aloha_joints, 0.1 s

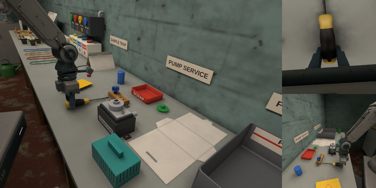R joints -26 11 2 134 -1 35 10, 361 160 17, 0 0 -100, 32 -95 0, 31. Torso joints 408. Base. Camera 403 -480 400, 35 82 -46, 93 -35 10
[-0.451, 0.192, 0.039, 2.336, -0.013, 0.617, 0.178, 0.29, 0.408, 0.000, 0.000, 0.000]

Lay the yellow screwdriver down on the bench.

[-0.450, 0.191, 0.038, 2.338, -0.014, 0.616, 0.176, 0.45, 0.408, 0.000, 0.000, 0.000]
